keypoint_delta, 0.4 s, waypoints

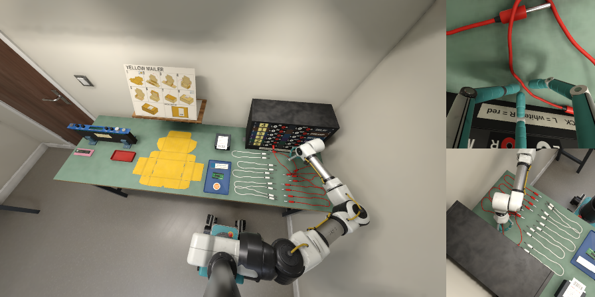R 511 1017 521, -4 96 26, -91 -14 38, 13, tips 0 -8 200, 19 11 200, -8 5 200. Base. Camera 1860, -1 86 51, 100 1 0

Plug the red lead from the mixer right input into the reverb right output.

R499511503505500498496499502t500500500i501501500m500499500 B500500500
